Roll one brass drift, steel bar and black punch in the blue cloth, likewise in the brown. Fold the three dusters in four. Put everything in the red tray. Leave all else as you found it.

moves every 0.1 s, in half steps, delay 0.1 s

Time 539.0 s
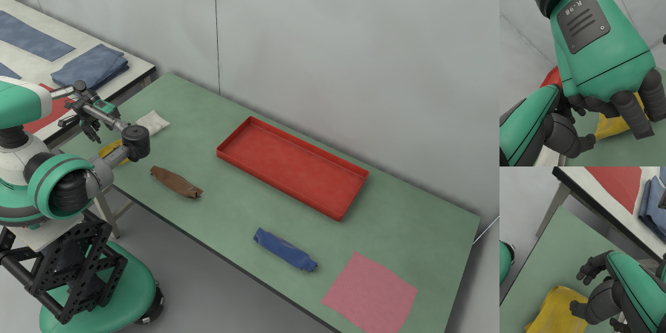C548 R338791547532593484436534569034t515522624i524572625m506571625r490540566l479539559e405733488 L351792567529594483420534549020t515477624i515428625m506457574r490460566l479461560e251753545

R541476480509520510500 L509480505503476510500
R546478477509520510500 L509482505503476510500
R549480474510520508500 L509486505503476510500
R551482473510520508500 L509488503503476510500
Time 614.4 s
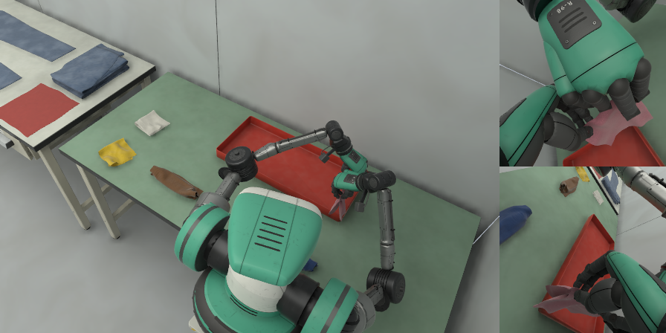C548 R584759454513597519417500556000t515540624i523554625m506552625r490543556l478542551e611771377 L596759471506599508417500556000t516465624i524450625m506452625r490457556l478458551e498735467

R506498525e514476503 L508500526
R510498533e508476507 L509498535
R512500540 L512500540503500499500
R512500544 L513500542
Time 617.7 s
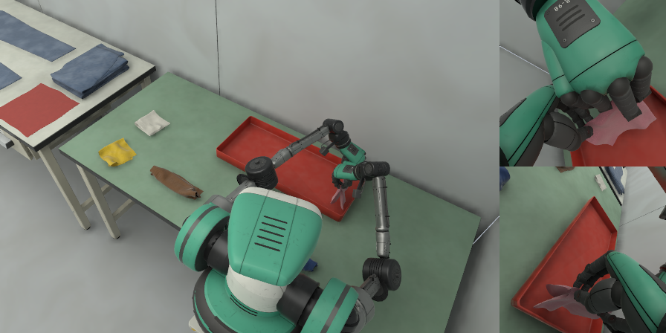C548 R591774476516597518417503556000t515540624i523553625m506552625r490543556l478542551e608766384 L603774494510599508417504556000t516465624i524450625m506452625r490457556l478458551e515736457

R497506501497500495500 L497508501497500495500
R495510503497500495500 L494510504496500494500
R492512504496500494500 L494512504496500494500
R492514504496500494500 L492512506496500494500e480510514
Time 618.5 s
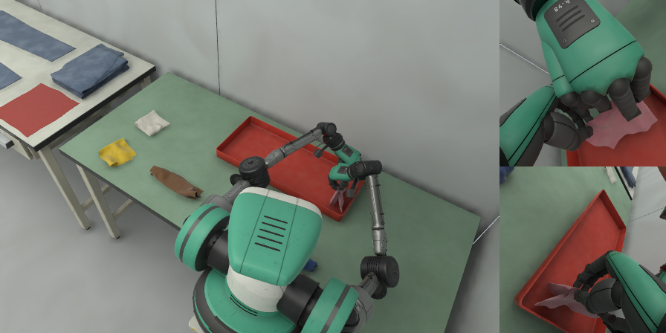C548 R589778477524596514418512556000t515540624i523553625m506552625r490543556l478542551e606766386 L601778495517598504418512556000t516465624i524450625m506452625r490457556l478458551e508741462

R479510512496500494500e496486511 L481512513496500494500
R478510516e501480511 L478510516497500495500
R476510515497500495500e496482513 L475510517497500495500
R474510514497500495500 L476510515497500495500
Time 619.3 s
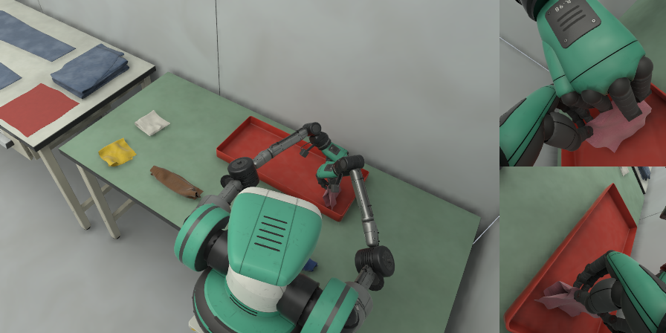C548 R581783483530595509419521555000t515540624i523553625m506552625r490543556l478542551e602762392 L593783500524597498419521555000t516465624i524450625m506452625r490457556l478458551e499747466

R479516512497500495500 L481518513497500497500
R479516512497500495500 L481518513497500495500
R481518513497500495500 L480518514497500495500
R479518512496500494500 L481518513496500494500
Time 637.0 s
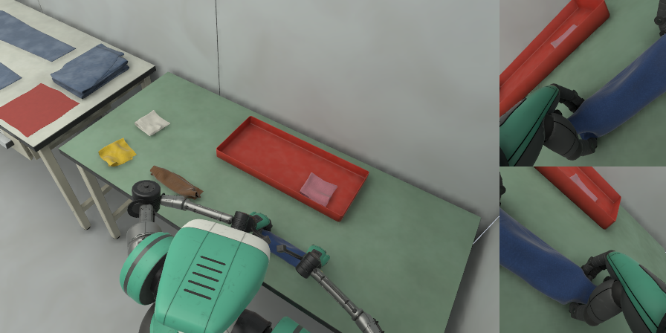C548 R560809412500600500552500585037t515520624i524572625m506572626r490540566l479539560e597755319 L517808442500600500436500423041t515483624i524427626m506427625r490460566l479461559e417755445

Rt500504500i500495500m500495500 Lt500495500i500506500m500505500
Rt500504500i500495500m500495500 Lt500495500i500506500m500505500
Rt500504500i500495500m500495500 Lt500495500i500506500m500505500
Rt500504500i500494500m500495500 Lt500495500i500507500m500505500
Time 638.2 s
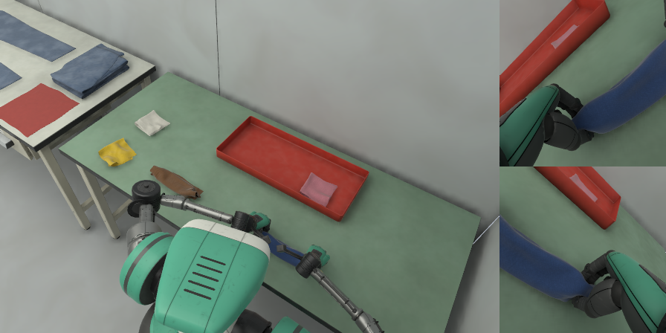C548 R560809412500600500552500585007t515532625i524555626m506554626r490540566l479539560e597755319 L517808443500600500436500423008t515468626i524444627m506446626r490460566l479461559e417755445

Rt500508499i499493498m500494499 Lt500496498m500506499
Rt501511497i498493498m500495498 Lt500494499
Rt503527490i496486495m499488493r500501498l500500498 Lt501479493i497513495m499508495r500500499l500500499
Rt505539481i494480491m498482489r500500497l500500497 Lt503465485i494519492m499513491r500500497l500500497
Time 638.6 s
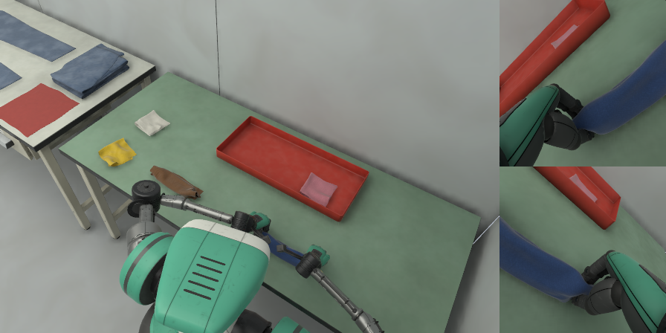C548 R560808412500600500552500585004t515533626i524552626m506552627r490540566l479539560e597755319 L517808442500600500436500423006t516468626i525446627m506449626r490460566l479461559e417755445

Rt506543477i493478489m498480487r500500497l501500497 Lt505455477i492524489m498518488l501500497
Rr500500497l501501497 Lt505458478i490521490r500500497
Rm498479487r500500497 Lt504461479i490519491r500500497l501499497
Rm498479487r500500497l500500498 Lt504460479i491522490r500500497
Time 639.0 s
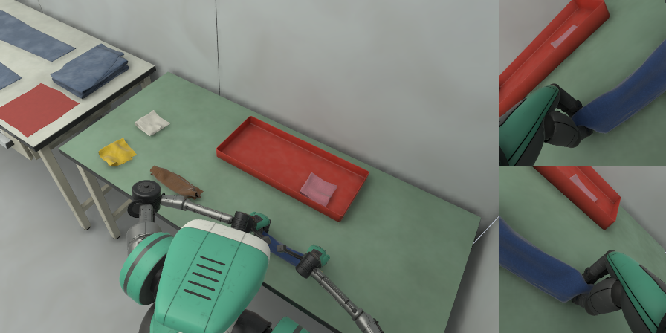C548 R559808412500600500552500585002t515534625i524550626m506552626r490540562l479539556e597755319 L517808442500600500436500423000t516462625i526448626m506453623r490460562l479461556e417755445

Rr500500497l500500498 Lr500500497l500500498
Rl500500498 Lt504461478i492523489r500500497l500500498
Rr500501497l500501498
Rl500501498 Lr500499498l500499498
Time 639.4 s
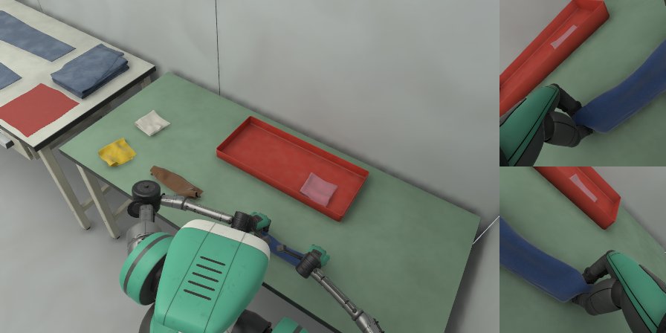C548 R559808412500600500552500585002t515534625i524550626m506552627r491540559l479540553e597755319 L517808442500600500436500423000t516462625i525448626m506453624r491460559l479460553e417755445

hold
Rr499501499l500501499 Ll500499499
Lr499499499l500499499
Rr499502499
Lr499499499
Lr500498499
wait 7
R500500500 L499500502
R500496500 L499498504
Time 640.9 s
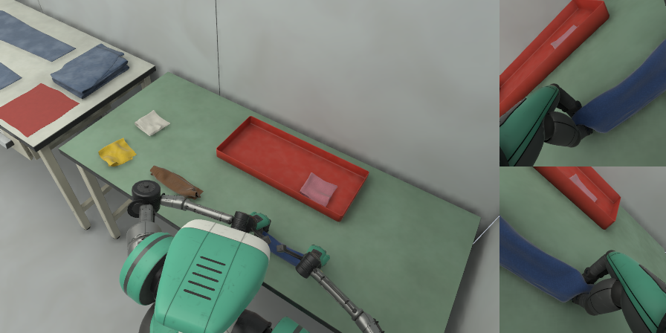C548 R559808412500600500552500585002t515534625i524550626m506552627r490543556l478541551e597755319 L517808442500600500436500423000t516462625i525448626m506453624r490457556l478459551e417755445

R502492501 L499492504
R502486501 L501486504
R501484503e503486503 L501484503
R501482503 L501482503
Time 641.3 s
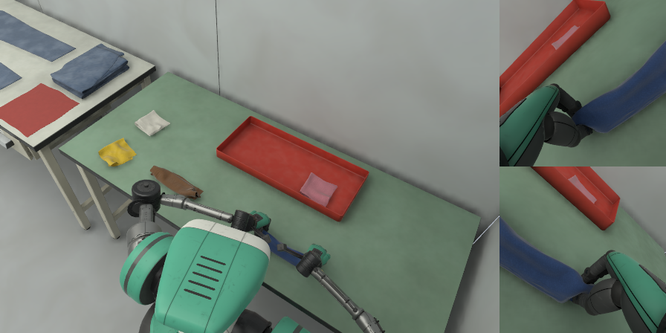C548 R560807412499600500552500585001t515534625i524550626m506552627r490543556l478541551e597755319 L517807443500600500436500423000t516462625i525448626m506453624r490457556l478459551e417755445

R502482501 L501482503
R500482500 L501480503
R502482501 L500482500e501486503
R502478501 L500482500
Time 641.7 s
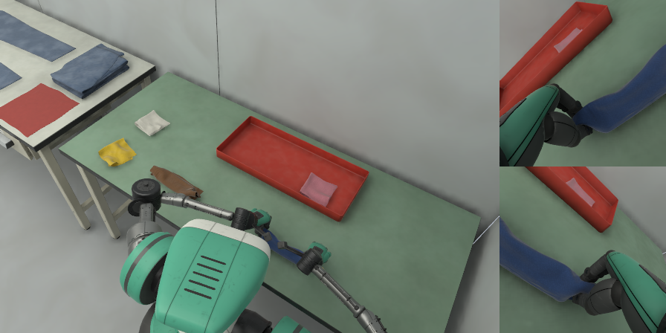C548 R560804412500600500552500585001t515535625i524550626m506552627r490543556l478541551e597753320 L517804443500600500436500423000t516462625i525448626m506453624r490457556l478459551e418754445

R502478501 L499480502
R500480500 L499480502
R500482500 L499480502
R502482501 L500482500
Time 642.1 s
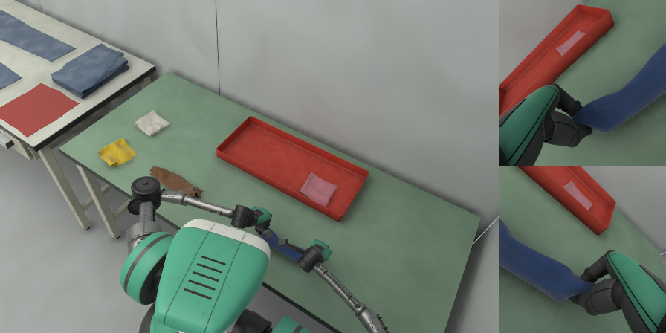C548 R560800413500600500552500585001t515535625i524550626m506552627r490543556l478541551e597751320 L517800444500600500436500423000t516462625i525448626m506453624r490457556l478459551e418752446

R502486501 L500484500
R500490500 L500488500
hold
L500496500
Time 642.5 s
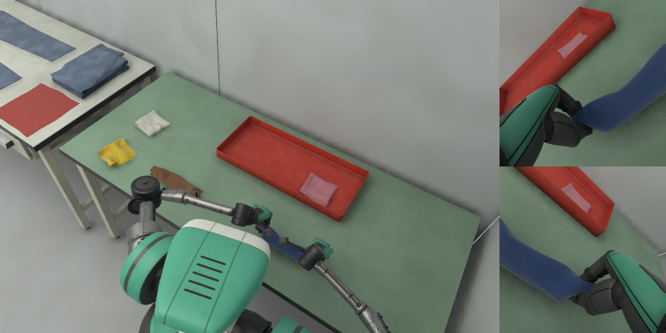C548 R560798413500600500552500585001t515535625i524550626m506552627r490543556l478541551e597751320 L517798444500600500436500423000t516462625i525448626m506453624r490457556l478459551e418751446

R501496498
hold
R500494500
R500490500501500498500 L500492500
R502486501 L499486502
R501478503503500499500 L501478503503500499500
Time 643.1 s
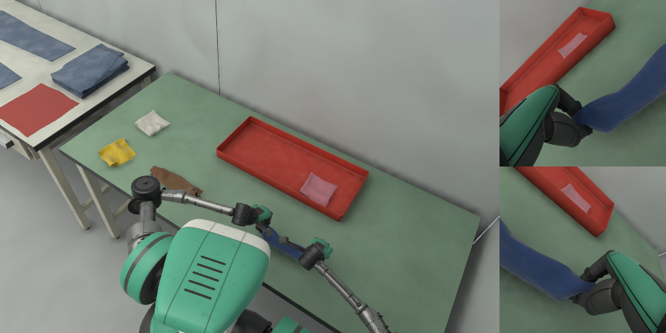C548 R561798413500600500552500585001t515535625i524550626m506552627r490543556l478541551e597751321 L518798444500600500436500423000t516462625i525448626m506453624r490457556l478459551e418751446

R503472505503500499500 L503472505503500497500
R506466508505500497500 L504466508503500497500
R507462511505500497500 L505462510503500497500
R509464511505500497500 L508464513505500497500
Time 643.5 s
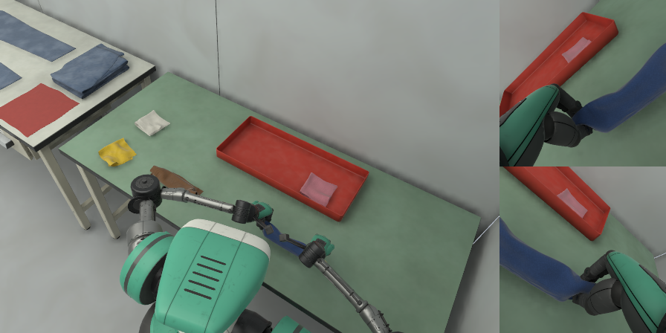C548 R561793414502600502552497585001t515535625i524550626m506552627r490543556l478541551e598749321 L518793445501600502436502423000t516462625i525448626m506453624r490457556l478459551e418749446

R508466513503500497500 L510466514505500497500
R510472514503500497500 L510472514506500496500
R511474516505500497500 L510476514
R513480517505500497500 L509480516503500497500
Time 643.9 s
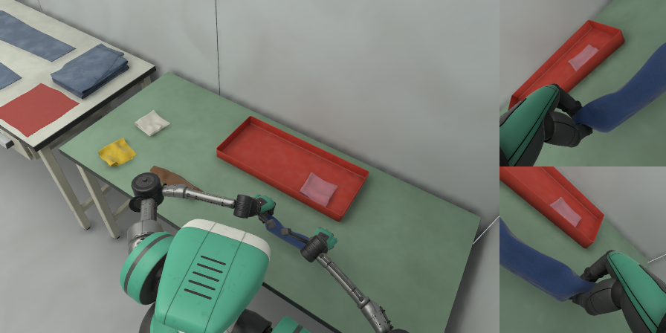C548 R563787417504600505552494585001t515535625i524550626m506552627r490543556l478541551e598747323 L521787448503600505436506423000t516462625i525448626m506453624r490457556l478459551e420748447

R513480517506500496500 L513480519504500495500
R514482520506500496500 L514482520506500496500
R514482522505500497500 L514484522506500496500e508490503
R516484522505500497500e499490508 L515484524
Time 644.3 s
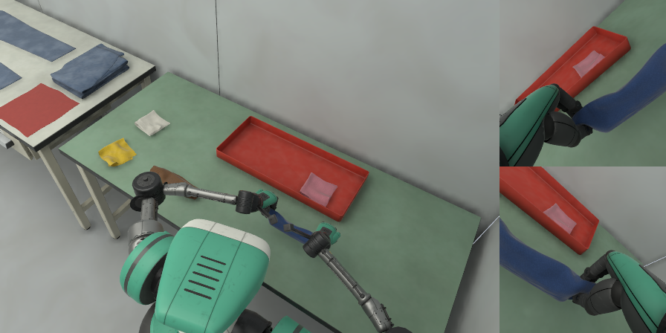C548 R566784421506599508552490585001t515535625i524550626m506552627r490543556l478541551e597747324 L523784452506600508437510423000t516462625i525448626m506453623r490457556l478459551e421747447

R518484523505500497500 L515484524503500497500
R519484525505500497500 L517484525506500496500
R518486527505500497500 L518486527506500496500
R520488528506500496500 L519488530506500496500
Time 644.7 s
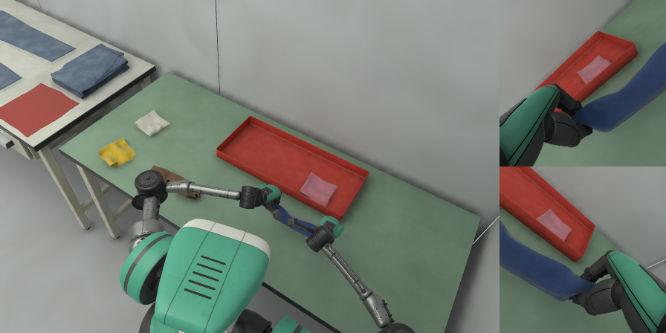C548 R570781427508599511552487585001t515535625i524550626m506552627r490543556l478541551e597746326 L527781457508599511437513424000t516462625i525448626m506453623r490457556l478459551e423746448

R521488530506498496500 L521488530
R523490531 L521490530504500495500
R521490530505500497500 L521490530506500496500
R520492528505500497500 L519494530
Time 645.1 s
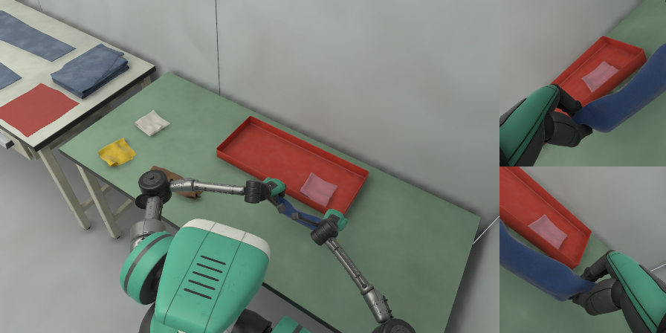C548 R575780433510599514551483585001t515535625i525550626m506552627r490543556l478541551e597746329 L531780464510599514437517424000t516462625i525448626m506453623r490457556l478459551e426746448

R517494525505500497500 L517494525503498497500
R513494517 L513494519
R509494511503500499500 L509494511503500497500
R504494506 L503494505
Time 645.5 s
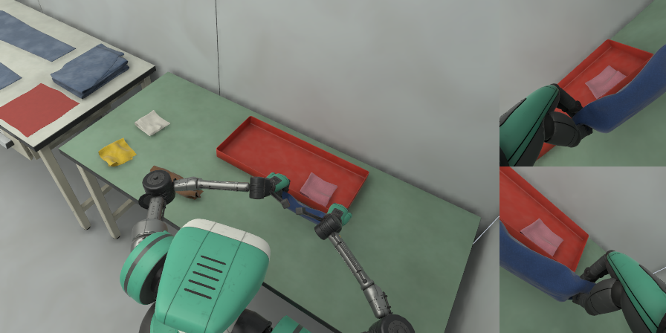C548 R579779439511598516551480584001t515535625i525550626m506552627r490543556l478541551e596746332 L535779469511598516438520424000t516462625i525448626m506453623r490457556l478459551e429746448

L500496500
hold
hold
hold
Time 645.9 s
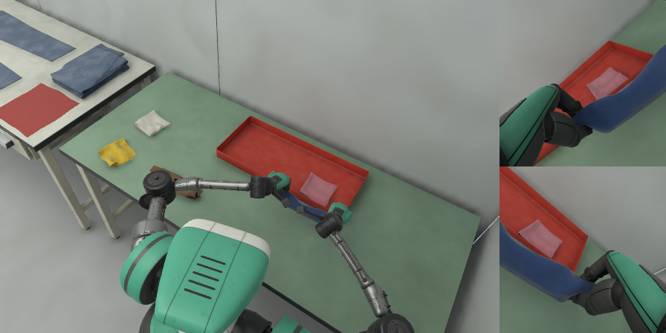C548 R579779440512598517550480584001t515535625i525550626m506552627r490543556l478541551e596746332 L536779470512598517438521424000t516462625i525448626m506453623r490457556l478459551e429746448

hold
L497496497
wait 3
B501500500
B506501500
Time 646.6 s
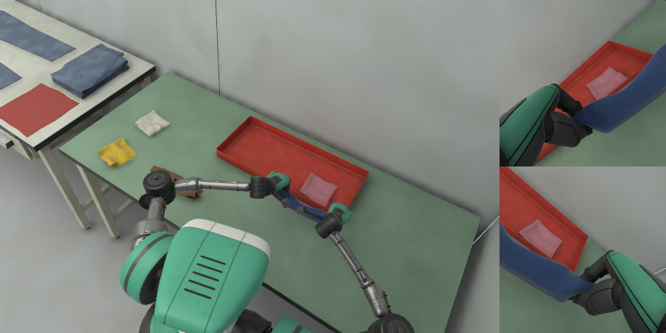C548 R579779440512598517550480584001t515535625i525550626m506552627r490543556l478541551e596746332 L536779470512598517438521424000t516462625i525448626m506453623r490457556l478459551e429747448

B513502501
B521503501
L501500504 B526503501
B531504501
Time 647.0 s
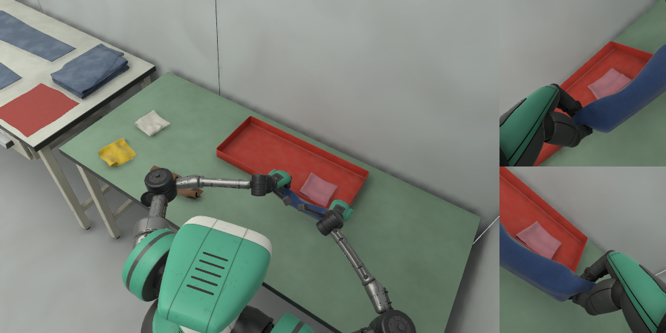C548 R581779444512598517550479584001t515535625i525550626m506552627r490543556l478541551e598746336 L537779474512598518438521424000t516462625i525448626m506453623r490457556l478459551e431746452

B534505502
B537505502
B537505501
B537505501
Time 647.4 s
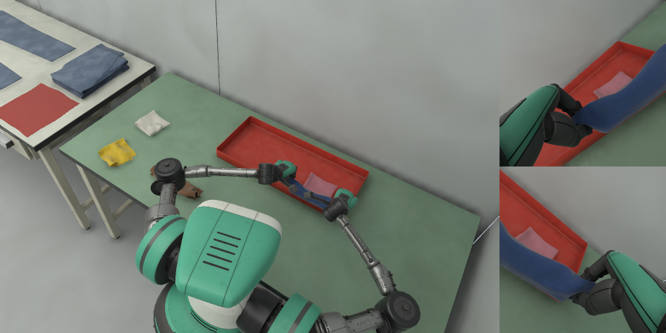C548 R587779456512598517550480584001t515535625i525550626m506552627r490543556l478541551e604746349 L543779487512598517438521424000t516462625i525448626m506453623r490457556l478459551e437746464

B534505501
B530504502
B525504501
B519503501
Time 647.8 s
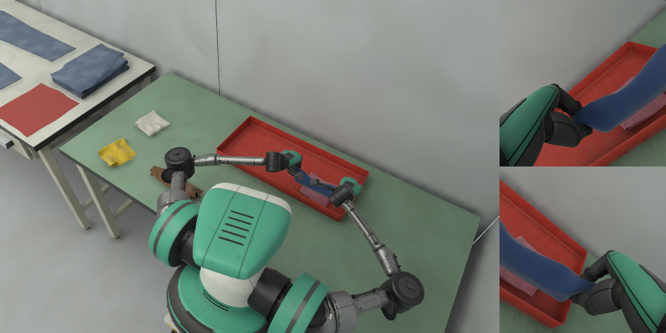C548 R593780470511598517550480584001t515535625i525550626m506552627r490543556l478541551e610746362 L550779500512598517439521424000t516462625i525448626m506453623r490457556l478459551e443746477

B512502500
B505500501
hold
hold
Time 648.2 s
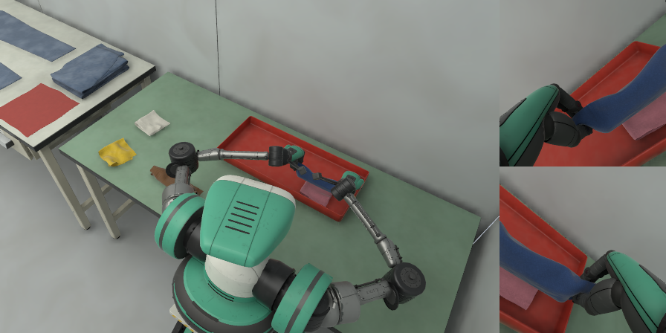C548 R595780475511598517550480584001t515535625i525550626m506552627r490543556l478541551e613746367 L552779505512598517439521424000t516462625i525448626m506453623r490457556l478459551e445746482

hold
hold
hold
hold
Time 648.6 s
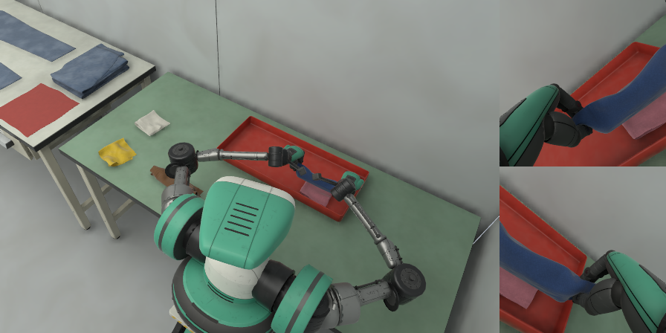C548 R595779475511598517549480584001t515535625i525550626m506552627r490543556l478541551e613746367 L551779505512598517439521424000t516462625i525448626m506453623r490457556l478459551e445746481

hold
R500496500 L500496500
R503496505 L503496505
R503496510 L503496510
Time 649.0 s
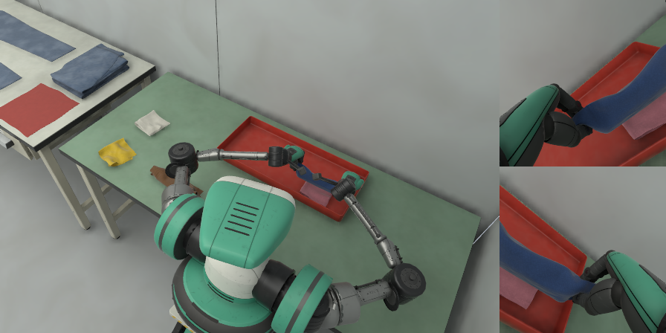C548 R595779475511598517549480584001t515535625i525550626m506552627r490543556l478541551e613746367 L552779505512598517439521424000t516462625i525448626m506453623r490457556l478459551e445747482

R504496512503500499500 L504496512503500499500
R508496515 L508496515
R509496518503500499500 L509496518
R509496522503500499500 L509496522501500498500
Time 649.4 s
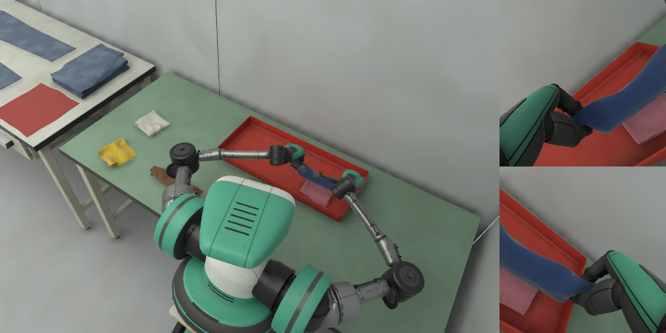C548 R597779478512598518549479584001t515535625i525550626m506552627r490543556l478541551e612747369 L553779507512598518439522424000t516462625i525448626m506453623r490457556l478459551e446747482

R511496523503500497500 L511498525503500497500
R513498525 L512498527
R514498528503500499500 L514498528503500497500
R514500528504500499500 L514498528
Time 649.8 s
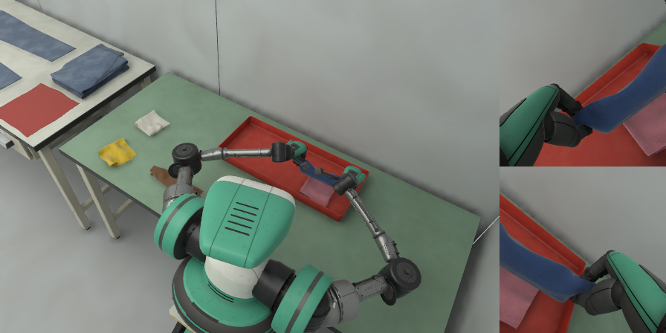C548 R599780483513597519549477584001t515535625i525550626m506552627r490543556l478541551e611747372 L555780513513597520439523424000t516462625i525448626m506453623r490457556l478459551e449747482

R514500526505500497500 L514500528503500497500
R514500526 L514500528503500497500
R514498526503500497500 L514500528503500497500
R514500526 L513500525503498497500
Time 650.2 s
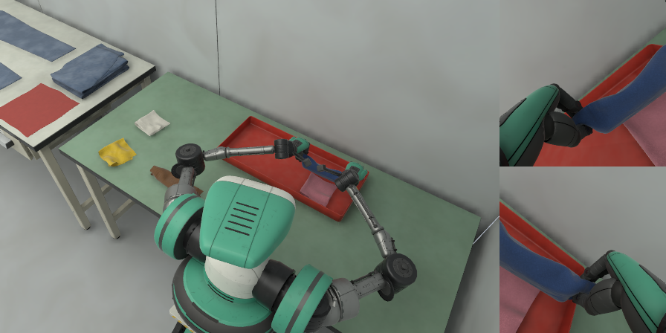C548 R602781489514597521549475584001t515535625i525550626m506552627r490543556l478541551e609748376 L559780519514597521439525425000t516462625i525448626m506453623r490457556l478459551e452748482

R514500526505500497500e492496516 L513500525e515496501
R514502526 L513502525503500497500e515496501
R514500526505500497500 L514500526
R513502525 L515504524503500497500
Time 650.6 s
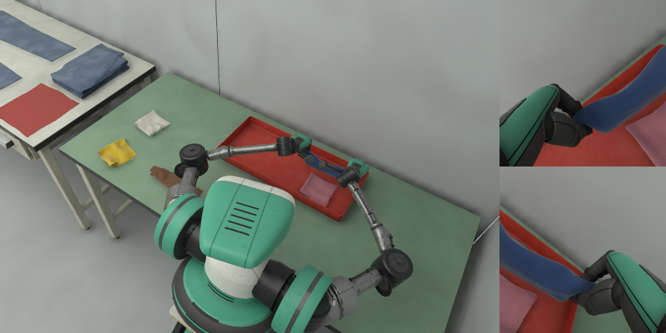C548 R606781495516596523549472583001t515535625i525550626m506552627r490543556l478541551e608748380 L562781525515596523440527425000t516462625i525448626m506453623r490457556l478459551e455748482

R515502524 L514502526
R516502527503498499500 L514504528
R518504527 L516504529503500499500
R518508529503500499500 L518508529
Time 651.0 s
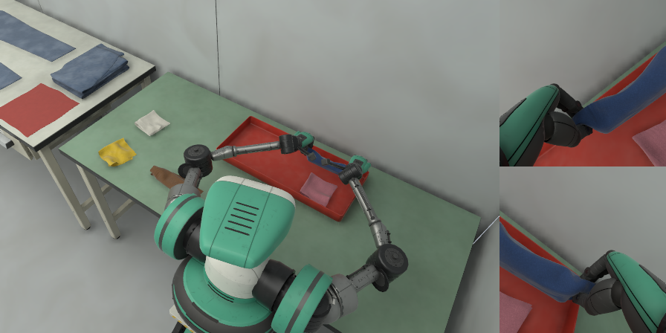C548 R609783501517596524548471583001t515535625i525550626m506552627r490543556l478541551e605748384 L565783530516596524441529425000t516462625i525448626m506453623r490457556l478459551e459749481

R519510530 L519510530503500497500
R518512529503500499500 L519512530
R516512527505500497500 L516512529
R516514522 L515514524503500499500
